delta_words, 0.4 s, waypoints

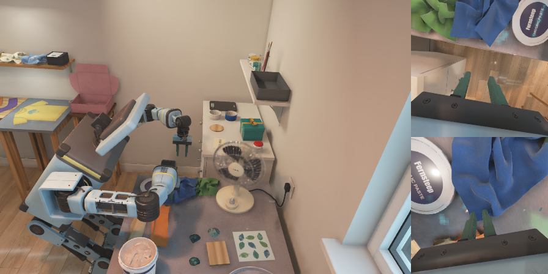R -130 1098 1178, 0 100 5, 100 0 -4, 15. L -83 1017 1466, -1 99 -17, -100 0 4, 40. Base. Camera 1129, 3 52 86, 100 -6 0

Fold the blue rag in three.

R down 18 tipaway 0 open 27 L left 1 tipaway 0 B500500500
